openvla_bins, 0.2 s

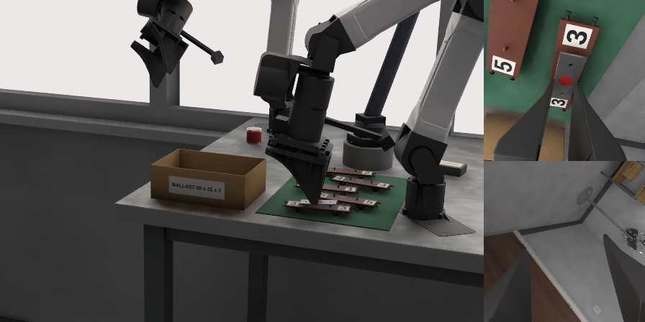R -175 -191 1812, -36 79 -50, 46 -31 -83, 75. L 121 57 1321, -20 93 30, -22 25 -94, 21. Camera 434, 2 -96 -27

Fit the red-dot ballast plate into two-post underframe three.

128 128 128 128 128 128 255 128 130 128 128 128 127 68
